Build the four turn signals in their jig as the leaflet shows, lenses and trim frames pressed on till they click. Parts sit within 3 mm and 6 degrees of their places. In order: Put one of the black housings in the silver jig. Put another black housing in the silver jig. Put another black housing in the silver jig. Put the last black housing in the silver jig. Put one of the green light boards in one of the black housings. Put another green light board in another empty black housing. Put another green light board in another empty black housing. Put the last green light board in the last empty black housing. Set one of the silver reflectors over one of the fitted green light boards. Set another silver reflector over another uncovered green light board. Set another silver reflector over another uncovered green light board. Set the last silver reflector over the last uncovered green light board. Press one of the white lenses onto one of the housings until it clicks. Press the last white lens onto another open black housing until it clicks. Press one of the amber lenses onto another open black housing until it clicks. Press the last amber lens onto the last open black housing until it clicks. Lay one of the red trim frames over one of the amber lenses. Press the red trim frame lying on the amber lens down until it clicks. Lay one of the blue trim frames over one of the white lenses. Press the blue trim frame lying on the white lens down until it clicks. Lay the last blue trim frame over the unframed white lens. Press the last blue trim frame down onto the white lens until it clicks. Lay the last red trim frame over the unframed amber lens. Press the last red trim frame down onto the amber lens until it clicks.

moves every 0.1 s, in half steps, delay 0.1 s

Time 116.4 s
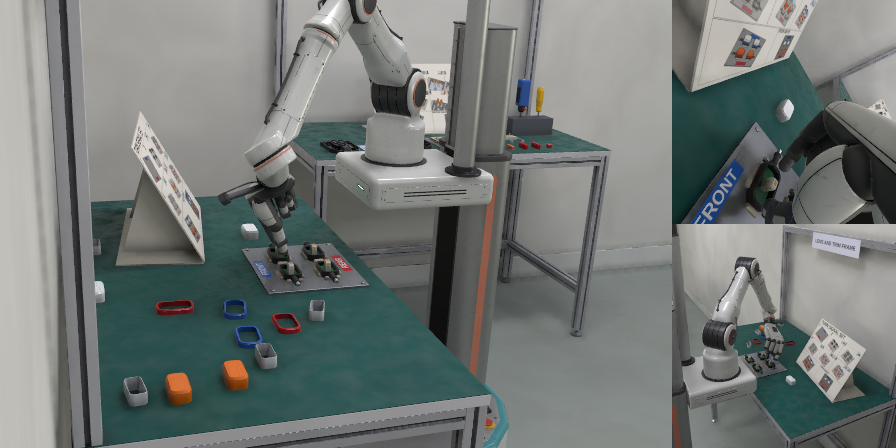C518 R477651678529594520461492592028t522531676i522600678m509562597r486558586l469557578e511520702

R431484455505468487500t500507501i500497500l501498504
R428492453507466488500t500507500r500500503l501500502
R431498452509466489500r500500503l501500501
R432500453508466490500r500500503
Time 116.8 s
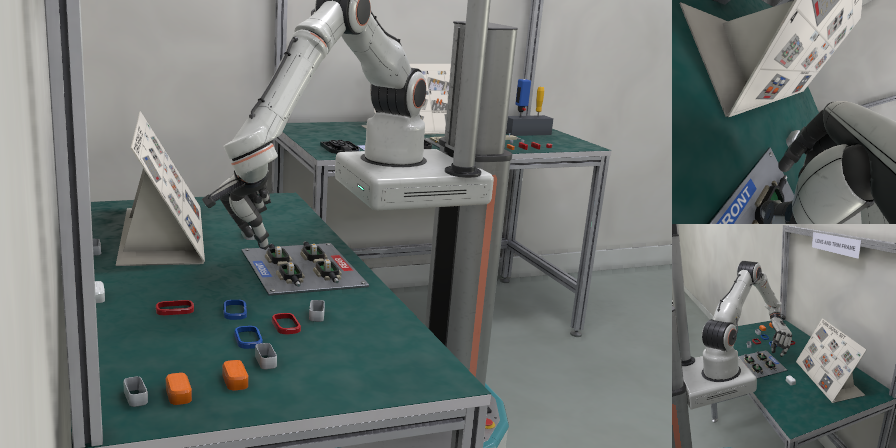C518 R463647670531590531441493581025t522534677i522599678m509562605r486558590l470555584e507528698

R430500454508466490500r500500503
R429498456508466490500
R427500459508466490500
R426502464509466491500
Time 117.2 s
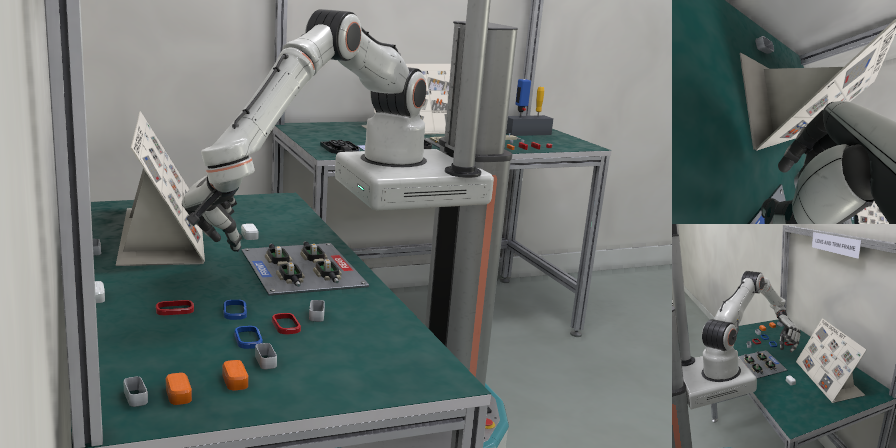C518 R448646660529584545423493563023t522535677i522598678m509562605r486557594l470555584e503541692

R423504473510466494500
R421504481510466494500
R415502492510464494500
R415504501510466494500
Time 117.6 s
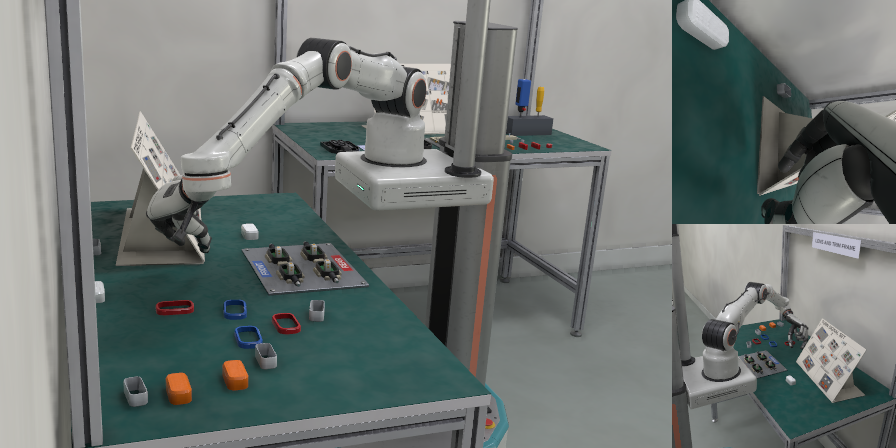C518 R431647654522578558409495541023t522535677i522598678m509562605r486557594l470555584e498556688

R414504511511466497500
R411504519511464497500
R410502525510464499500
R409502532510464499500
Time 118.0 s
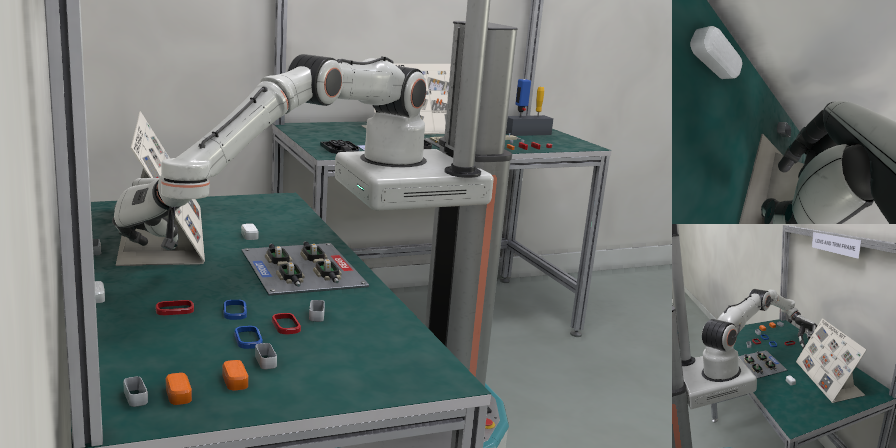C518 R412647656510571569402497517023t522535677i522598678m509562605r486557594l470555584e494563690

R412502538510464499500
R409502543510464499500
R416506552509466500500
R425512561506470501500
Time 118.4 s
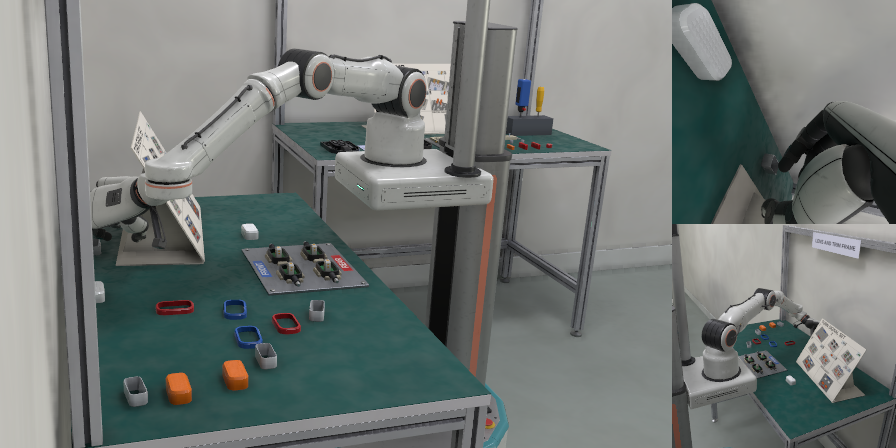C518 R391648663493565576400499491023t522535677i522598678m509562605r486557594l470555584e488560695

R439514560504476500500
R451512555503482499500
R459512548502488501500
R468510542502492501500
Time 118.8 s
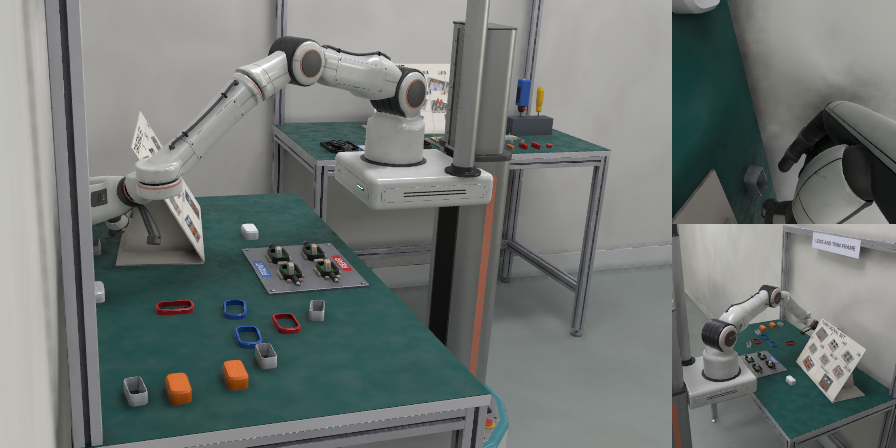C518 R376651675480561577403500474023t522535677i522598678m509562605r486557594l470555584e483555701

R483506523
hold
R502496501499498502500
hold
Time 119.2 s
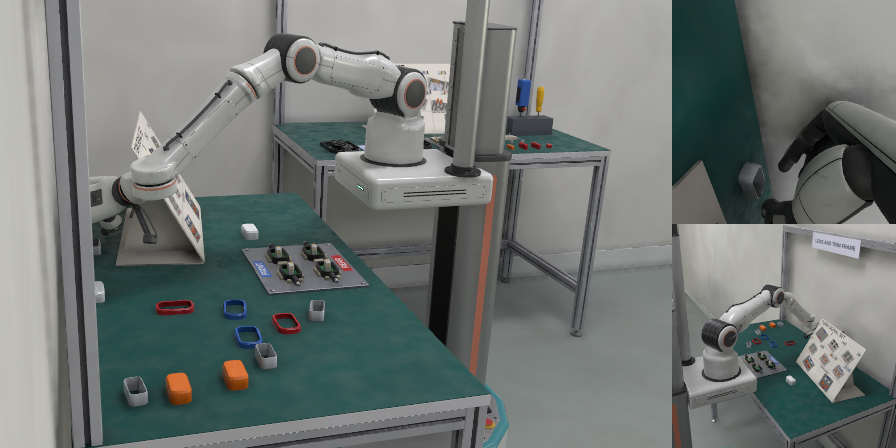C518 R371652681477560577404501471023t522535677i522598678m509562605r486557594l470555584e481554704

R501498503
hold
hold
R503510504498500499500
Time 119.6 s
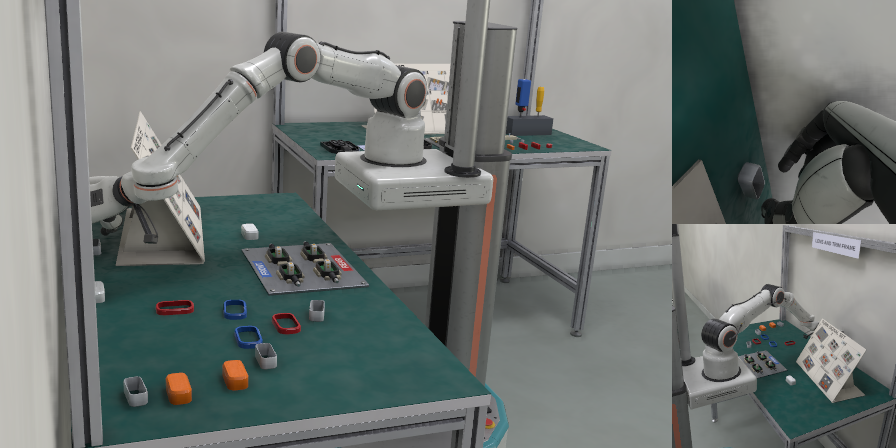C518 R371652681476560576405500470023t522535677i522598678m509562605r486557594l470555584e481553704

R503520506497498498500
R505524507497498498500
R504520505496498500500
R504516505
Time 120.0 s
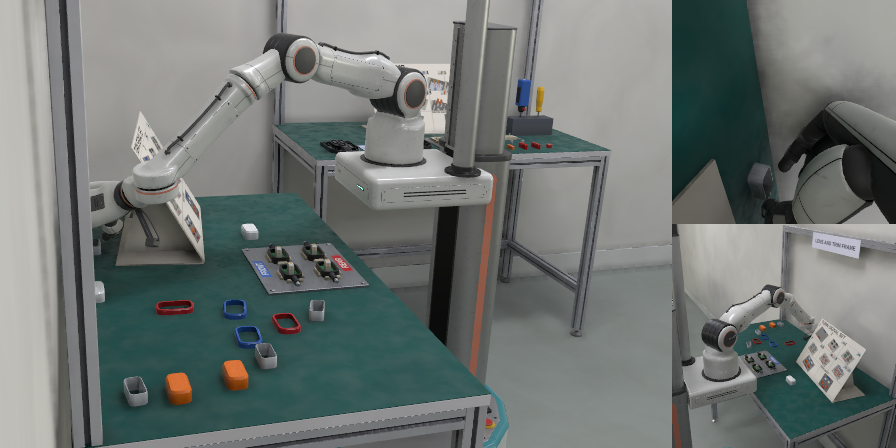C518 R371656681476562575405500470023t522535677i522598678m509562605r486557594l470555584e480554704

R503510504
R503504504498500499500
R501500503
hold
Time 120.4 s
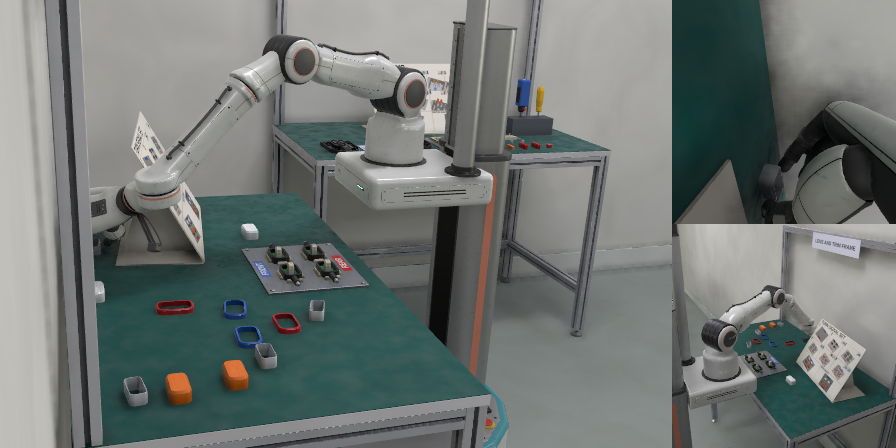C518 R372659681476563574405500469023t522535677i522598678m509562605r486557594l470555584e480555704

hold
Rt500502500i500496500
Rt500504500i500494500
Rt500504500i500494499
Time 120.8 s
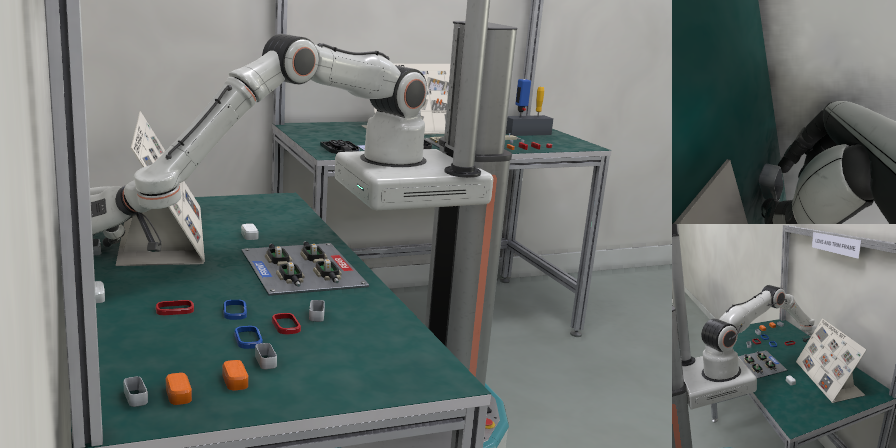C518 R372659681476563574405500469021t522536677i522596679m509562605r486557594l470555584e480555704

Rt500504500i500493499
Rt500504500i500495500
Rt500504500
Rt499504500i500496500
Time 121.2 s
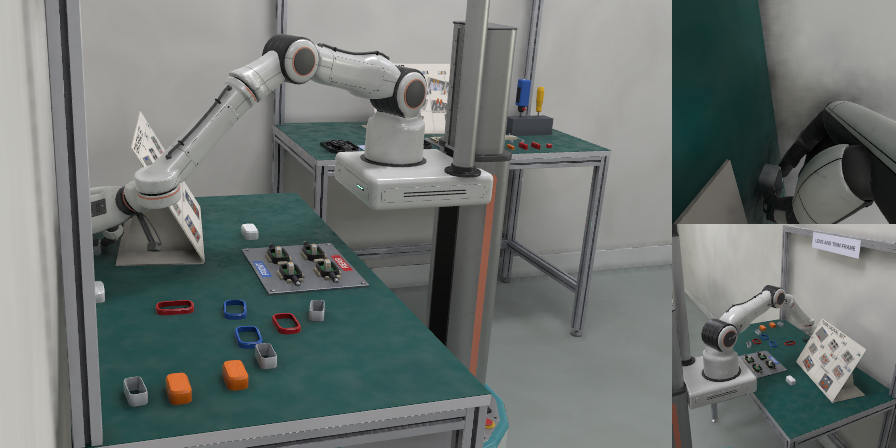C518 R372659681476563574405500469013t522541677i522589678m509562605r486557594l470555584e480555704

Rt500502499i500497499r500500499
Rt500505498i501493497m500500496r500500496l500501497
Rt501506498i501493498l501501496
R503496499t501508498m500500495r500500496l501501496
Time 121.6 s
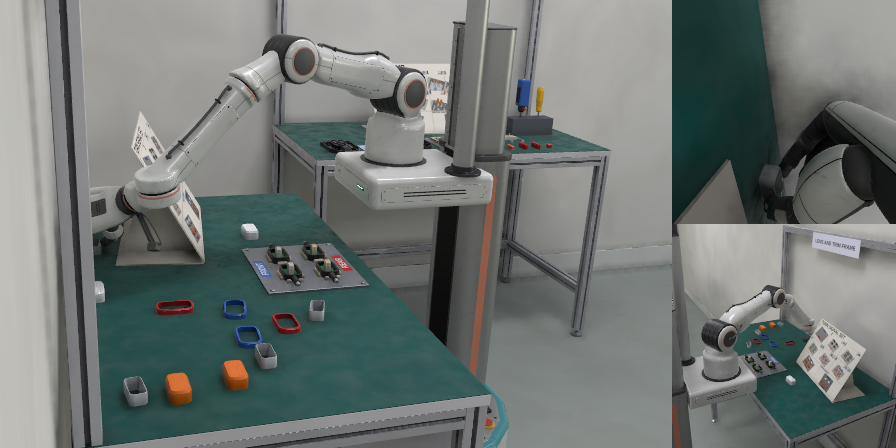C518 R372659681476563574405500469012t522542676i522587677m509562603r486558591l470556582e480555704

R510490490m500500495r500500496l501501496
R518480476r500500496
R533476457t500507499m500500496r500501496l500501497
R547478441501500503500m500500496r500501496l500501497
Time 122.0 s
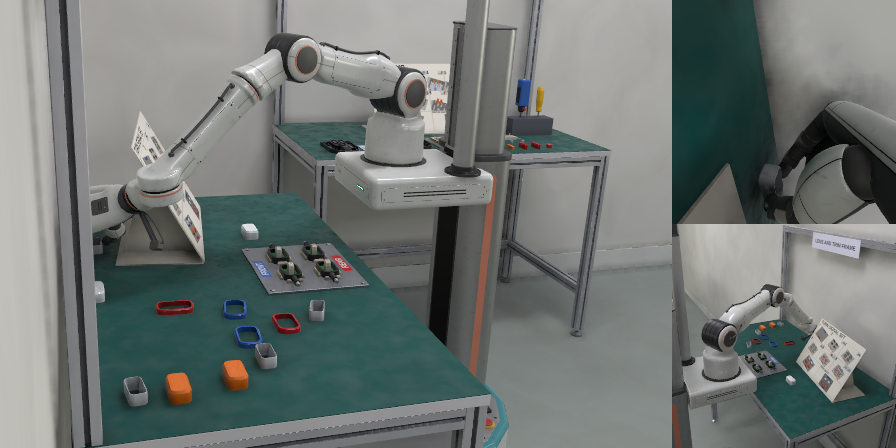C518 R375657677476563574405500469011t522542676i522588678m509562597r486558586l470557578e481554703

R566480436
R580482439i501493498m500500496r500501496l500501497
R591482448
R597486458m500501496r499501497l500501498
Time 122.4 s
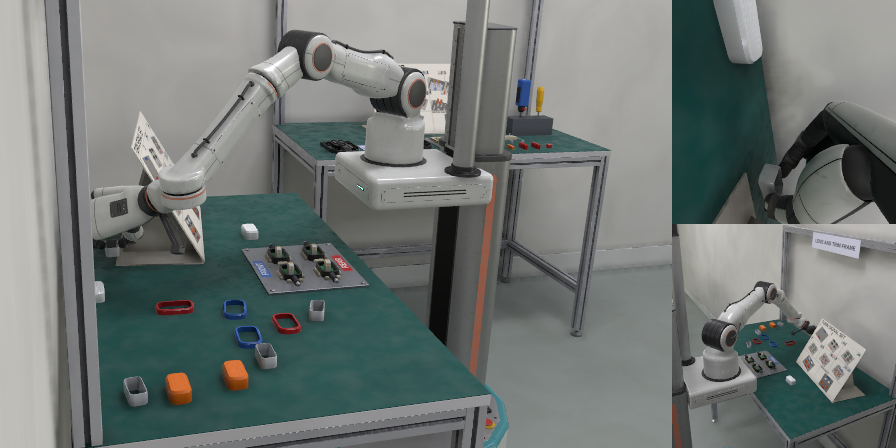C518 R390653663475563574405499469011t522542676i522588678m509562592r486559581l469559574e489551697

R601488462
R604488466499504497500m500501498r499502499
R605488472
R605488481
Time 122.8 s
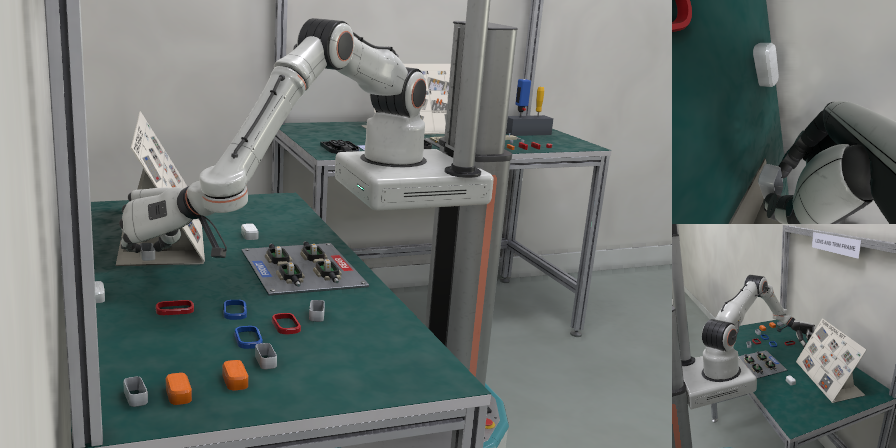C518 R412650655475563574405499469012t522542677i522588678m510564589r485560580l469559572e499544692

R609488494
R606486511500504500500
R603486528
R601486540
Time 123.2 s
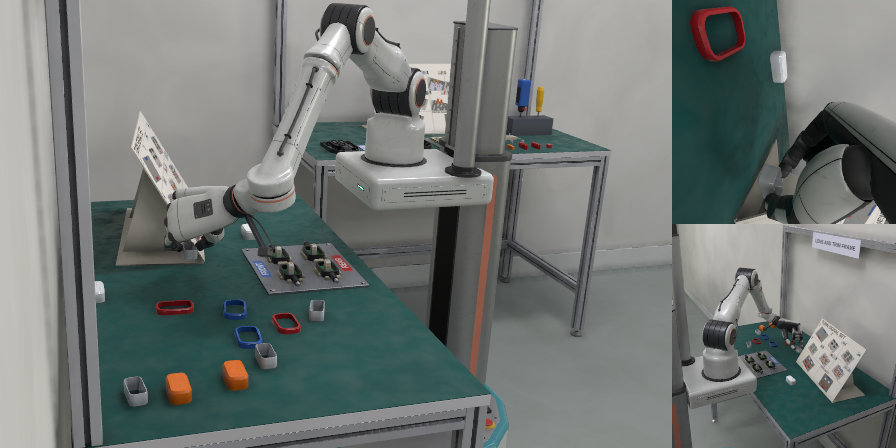C518 R435648654476563573405498470012t522542677i522588678m510564589r485561580l469559572e511536691

R600486551
R596486558
R595488560
R594490562502504497500
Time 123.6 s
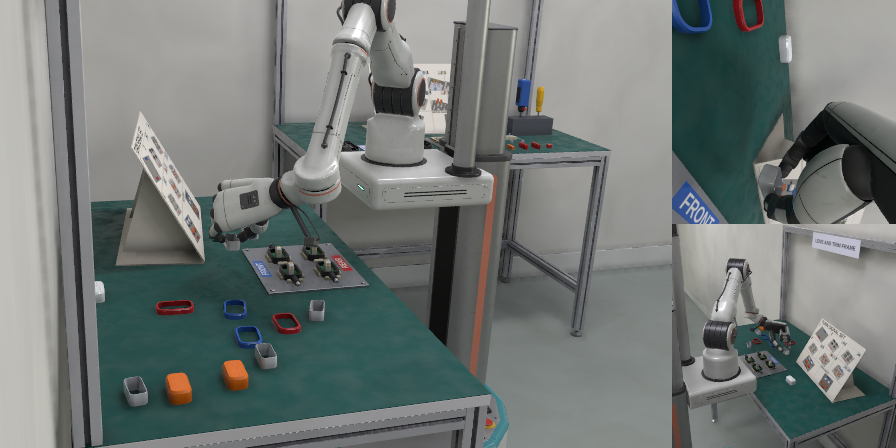C518 R456646665476564573405498470012t522542677i522588678m510564589r485561580l469559572e521524694

R590492560
R582498555501504498500
R561512543
R539522529
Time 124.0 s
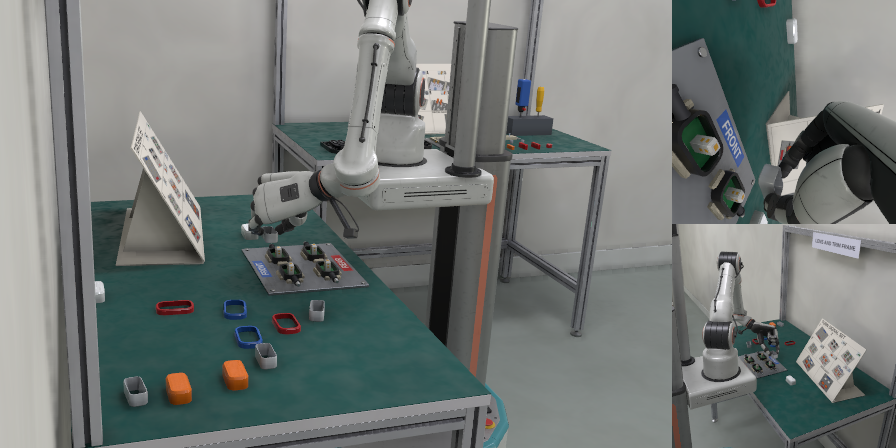C518 R475645676476564573404498471012t522542677i522587678m510564589r485561580l469559572e531516699

R517516514
hold
hold
R499508502501500498500
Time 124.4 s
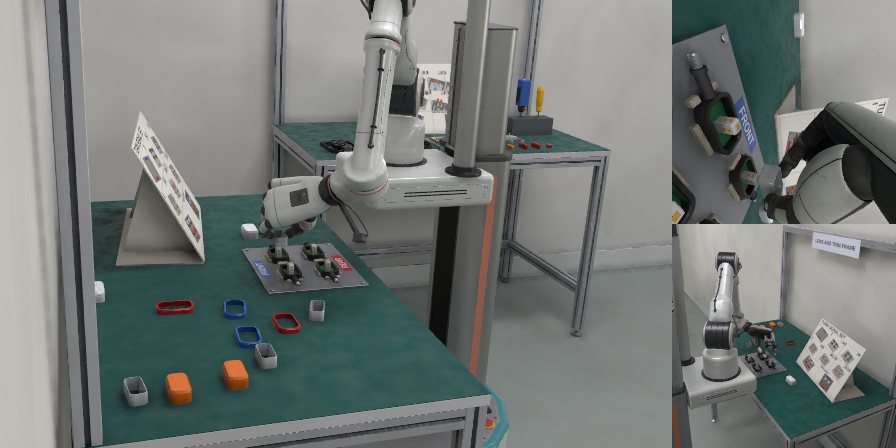C518 R478648679477563574404499471012t522542677i522588678m510564589r485561580l469559572e533516698

R499518502504500497500
R499528502t501507498
R501532503
R501528503
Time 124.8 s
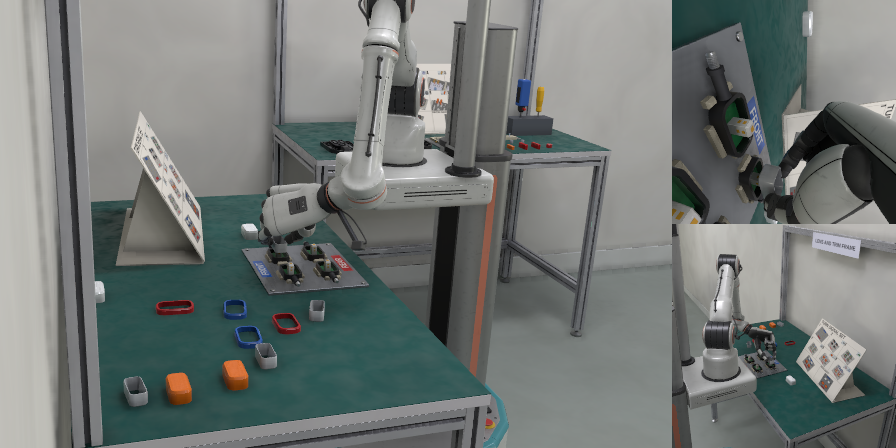C518 R478653679478562575404501472012t522542676i522588678m510564589r485561580l469559572e532519696

R499520502
hold
hold
R502498501
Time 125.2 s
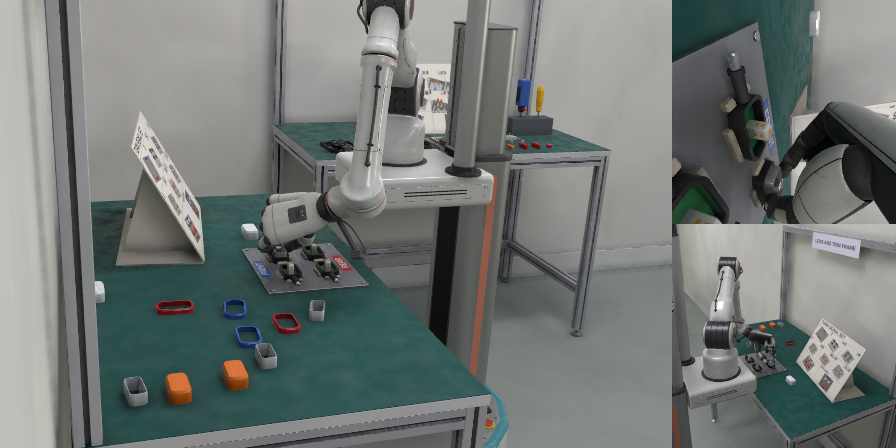C518 R478656679478562575404501471012t522542676i522587678m510564589r485561580l469559572e531522693

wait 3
Rt500503499i500497499
R501500503t500501500i500500501
Rt500499500i500501500
Rt500498500i500501500
